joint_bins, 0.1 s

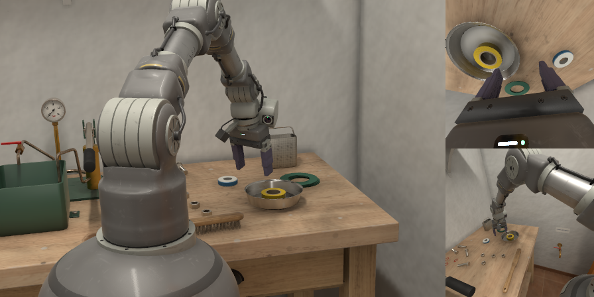R joints -19 59 -4 73 1 35 20, 662 175 86, 23 2 -97, 7 100 3, 78. Torso joints 239. Camera -741 -690 609, 79 54 -27, 56 -83 -4

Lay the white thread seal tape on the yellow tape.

126 132 132 121 125 127 120 211 128
